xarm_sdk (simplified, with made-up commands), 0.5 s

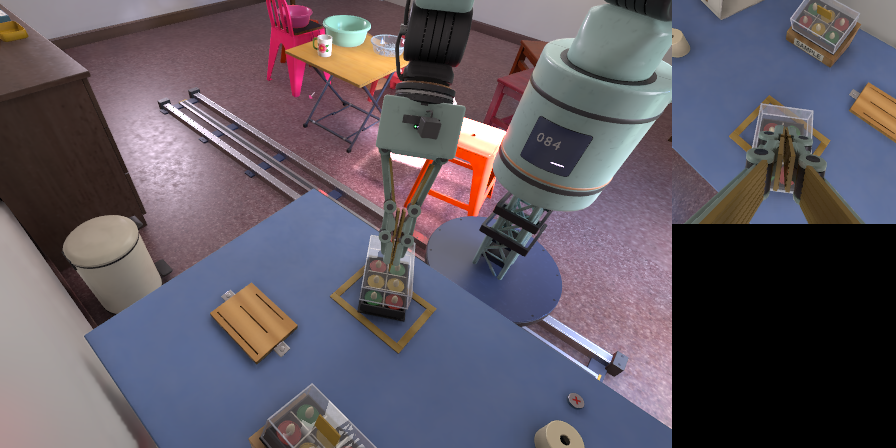R 688 -77 112, 47 28 -84, 52 -85 0, 0. Camera 1066 104 588, -54 -44 -72, -68 73 6
arm.set_servo_cartesian([688.4, -76.9, 111.9, 179.9, -33.0, 31.7])
arm.set_gripper_position(2)

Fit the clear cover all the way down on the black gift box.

arm.set_servo_cartesian([687.9, -75.6, 100.7, 179.9, -33.0, 31.3])
arm.set_gripper_position(0)
